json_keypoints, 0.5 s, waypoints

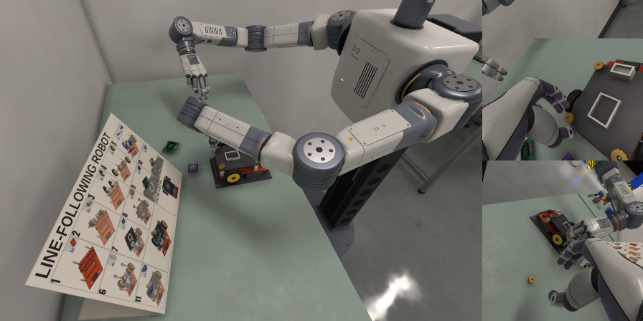R 575 -267 157, 5 14 -99, -31 94 11, 46, tips 15 16 124, 24 77 125, 6 77 125, -10 40 66, -22 39 59. L 556 -43 92, 0 0 -100, 50 86 0, 28, tips 16 -24 125, 24 -68 125, 7 -67 126, -10 -40 60, -22 -40 54. Base. Camera 646 549 657, -20 -65 -73, -97 25 4
{"right": {"points": [569.2, -283.4, 275.7, 585.4, -298.4, 153.2, 565.0, -235.9, 160.7], "thumb": [14.9, 15.9, 124.4], "index": [23.7, 77.0, 125.5], "middle": [6.0, 77.3, 125.3], "ring": [-10.0, 40.4, 65.8], "little": [-21.6, 39.3, 59.2]}, "left": {"points": [556.1, -42.4, 212.2, 568.5, -21.9, 92.2, 544.2, -63.6, 92.3], "thumb": [16.0, -24.2, 124.5], "index": [24.3, -67.8, 125.2], "middle": [6.7, -67.1, 125.6], "ring": [-9.9, -40.2, 60.2], "little": [-22.2, -40.4, 54.0]}, "base": [0.0, 0.0, 0.000]}

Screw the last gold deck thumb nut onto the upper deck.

{"right": {"points": [566.2, -234.3, 171.0, 585.1, -253.6, 50.9, 546.7, -215.0, 51.0], "thumb": [15.0, 22.1, 123.9], "index": [23.6, 71.8, 125.0], "middle": [6.0, 71.5, 124.7], "ring": [-10.1, 40.3, 65.4], "little": [-21.1, 39.4, 59.3]}, "left": {"points": [542.9, 47.7, 267.3, 553.0, 52.3, 145.6, 548.1, 7.4, 152.0], "thumb": [15.4, -26.4, 124.5], "index": [23.9, -67.0, 125.1], "middle": [6.7, -66.7, 125.4], "ring": [-9.8, -40.4, 65.2], "little": [-21.5, -39.7, 58.4]}, "base": [0.0, 0.4, 0.001]}
